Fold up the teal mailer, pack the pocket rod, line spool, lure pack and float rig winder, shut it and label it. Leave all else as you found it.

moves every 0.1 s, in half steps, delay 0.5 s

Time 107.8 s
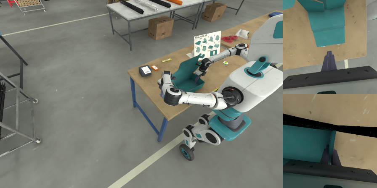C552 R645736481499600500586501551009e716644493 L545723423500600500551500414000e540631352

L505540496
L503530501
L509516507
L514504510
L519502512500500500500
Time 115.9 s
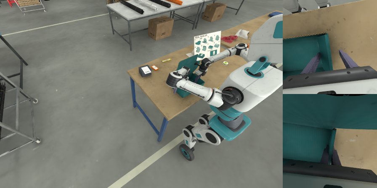C552 R645736481500600500586500551009e715644493 L588731446500600500415500447080e549635388

hold
hold
hold
hold
hold
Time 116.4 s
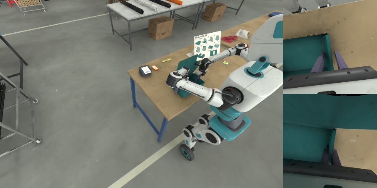C552 R645736481499600500586500551009e715644493 L588731446500600500415500448041e549635388

L498502501
L501496504
L501494504
L501494502
L501496502
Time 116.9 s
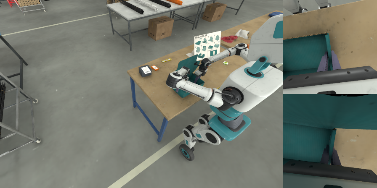C552 R645736481499600500586500551009e715644493 L588730445500600500415500448009e548635388

hold
hold
R503506501499500498515 L501498502501498497506
hold
hold
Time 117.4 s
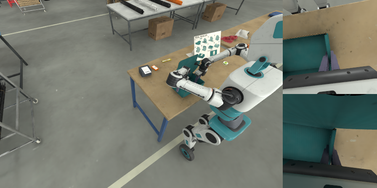C552 R645736481499600500586501551009e716644493 L588730445499600500415499448009e549634388

hold
R496506495499500498500
hold
R497482497 L503502503
R497436497498498501500 L503506503
R498400501 L499508498
R499390498500498500500 L501508497
